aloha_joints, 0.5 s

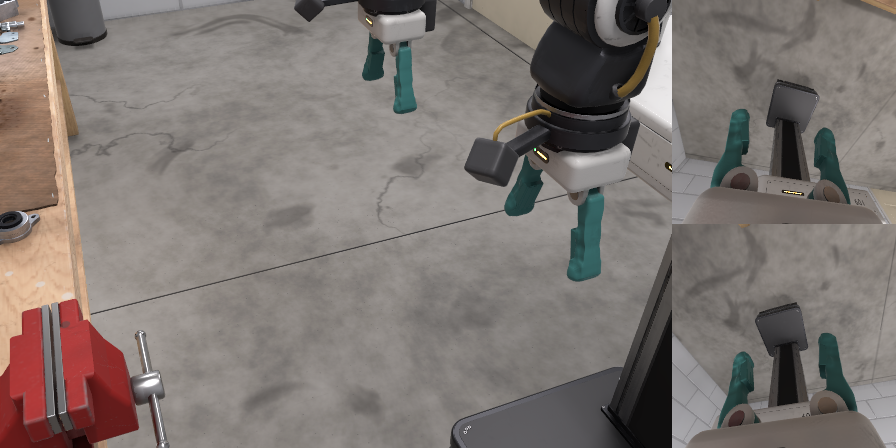R joints -11 9 -1 116 0 55 10, 409 -117 1052, 0 0 -100, 0 -100 0, 72. L joints 0 6 0 119 0 55 0, 400 176 1058, 0 0 -100, 0 -100 0, 72. Torso joints 688. Camera 704 518 1396, -27 -75 -61, -94 35 -1
[-0.008, 0.100, -0.001, 2.080, 0.000, 0.959, 0.006, 1.00, -0.192, 0.162, -0.017, 2.025, 0.003, 0.957, 0.172, 1.00, 0.688]

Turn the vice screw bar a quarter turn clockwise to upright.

[0.008, 0.102, 0.016, 2.078, 0.000, 0.954, 0.013, 1.00, -0.192, 0.160, -0.019, 2.025, 0.004, 0.958, 0.171, 1.00, 0.686]
